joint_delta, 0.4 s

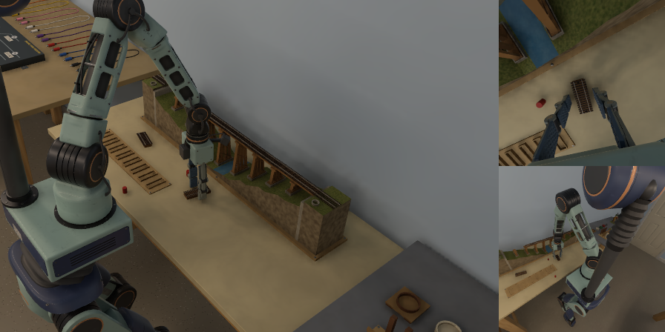R joints -31 31 -29 128 33 27 -12, 401 37 26, 1 0 -100, -21 -98 0, 53. Torso joints 337. Base. Camera -370 -1013 1112, 54 58 -61, 76 -65 6

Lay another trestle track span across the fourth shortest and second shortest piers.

R503502504501503496497460 B500500500
